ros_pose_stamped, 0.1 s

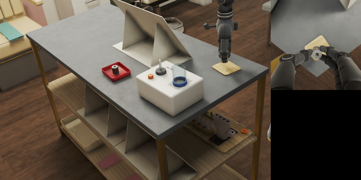R 537 -152 73, 1 1 -100, 55 -83 0, 18, tips 0 -20 176, 15 20 178, -15 20 178. Base. Camera -236 979 844, 65 -52 -55, -69 -72 -14
pose: {position: {x: 0.5370, y: -0.1524, z: 0.0730}, orientation: {x: -0.958, y: -0.287, z: -0.005, w: 0.004}}
gripper: {position: 0.0179}
thumb: {thumb_x: 0.0000, thumb_y: -0.0204, thumb_z: 0.1757}
index: {index_x: 0.0152, index_y: 0.0201, index_z: 0.1776}
middle: {middle_x: -0.0152, middle_y: 0.0199, middle_z: 0.1775}
base: {forward: 0.0000, left: 0.0000, turn_left: 0.000}

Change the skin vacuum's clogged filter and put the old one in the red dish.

pose: {position: {x: 0.5497, y: -0.1185, z: 0.1059}, orientation: {x: -0.938, y: -0.345, z: -0.001, w: 0.002}}
gripper: {position: 0.0028}
thumb: {thumb_x: 0.0000, thumb_y: -0.0025, thumb_z: 0.1688}
index: {index_x: 0.0152, index_y: 0.0063, index_z: 0.1724}
middle: {middle_x: -0.0152, middle_y: 0.0059, middle_z: 0.1722}
base: {forward: 0.0002, left: 0.0001, turn_left: 0.000}
